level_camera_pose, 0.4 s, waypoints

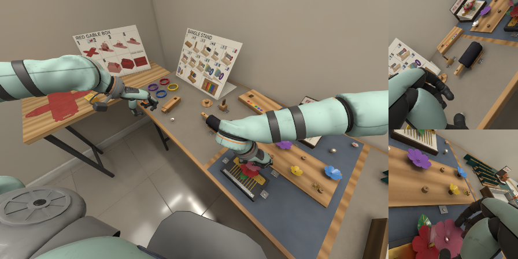R 180 444 183, 1 100 0, 98 0 -22, 24, tips 13 13 91, 13 64 92, 5 37 57. L -188 323 338, 0 100 -1, -86 0 -51, 15, tips 14 -20 90, 14 -58 92, 5 -37 62. Base. Camera 1316, -4 79 62, 100 6 0
R545611296501600500598500478024t500500500i500500500m500500500 L453581335500600499414500449015t500500500i500500500m500500500 B500500500

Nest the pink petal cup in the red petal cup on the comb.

R545612296501600501598499479021t500501500i500498499 Lm500500499
